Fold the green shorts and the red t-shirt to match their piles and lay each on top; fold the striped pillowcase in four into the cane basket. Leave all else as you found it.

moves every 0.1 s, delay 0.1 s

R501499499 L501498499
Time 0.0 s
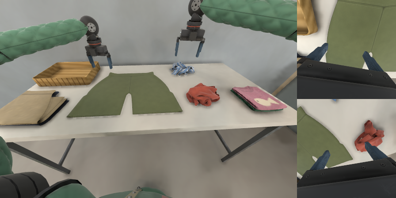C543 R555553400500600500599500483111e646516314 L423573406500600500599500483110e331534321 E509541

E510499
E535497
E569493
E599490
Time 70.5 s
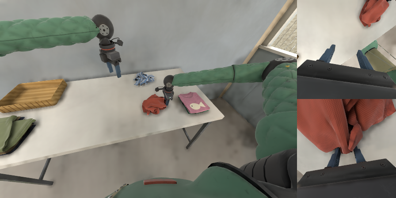C547 R536658390500600500484500599041e645558344 L451579375500600500572500431069e341526312 E488545

hold
R499499499500500500497
R499498499
R499498499500500500490
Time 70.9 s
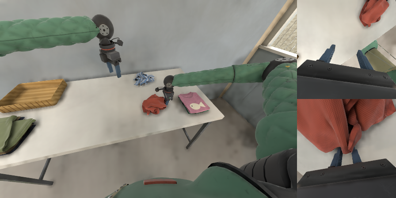C547 R536658390500600500484500599028e645558344 L451579375500600500572500431069e341526312 E488545

hold
R500499499
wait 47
R499499499500500500491
R499499499500500500491
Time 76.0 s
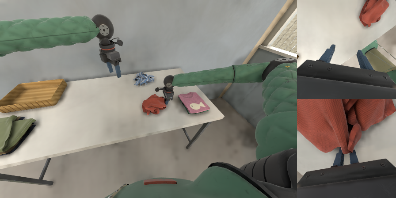C547 R536658390500600500484500599018e645558343 L451579375500600500572500431069e341526311 E488545

R499499498500500500491
R499498498500500500495
hold
hold
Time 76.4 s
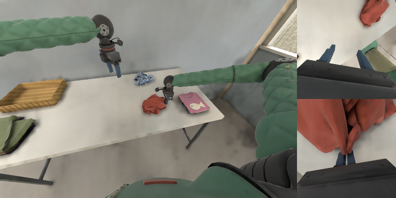C547 R536658390500600500484500599007e645558344 L451579375500600500572500431069e341526312 E488545

hold
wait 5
R499493499 L495499498501501499503
R497487499500500501500 L490500497502502498505
R495479498500500502500 L484501495503503497500
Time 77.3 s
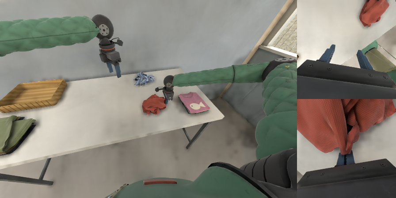C547 R535658390500600500484500599004e645558343 L450579375501600500572500430072e340526311 E488545

R493473497500500503500 L480501495504503496503
R491467497500500503500e500490501 L476501494505504495500
R489465497499500503500e498489502 L475502494505505495503
R488462497499500503500e497487503 L476503495505505495500
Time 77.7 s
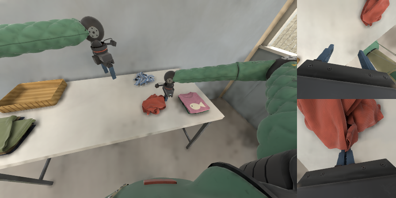C547 R533647389496600500484499599004e647555342 L443580373506600506568500427077e332530303 E488545

R487461496499500504500 L476503495505505494503
R486459496499499506500 L476502495505505493500
R484459494498499507500 L476505493505505492503
R482455495498499508500e496490502 L476504494506505491500
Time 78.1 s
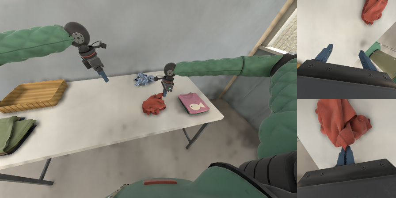C546 R528633389490599498483500599004e648551341 L433583372515598512562499422083e323537291 E488545

R479453494499499508500e496488503 L475504493506505491503e481519466
R478452494499500508500e494489504 L476505492506505491500
R477450493498500508500e494489505 L477504492506506491503
R476449493498499509500e492489506 L476506492506506491500
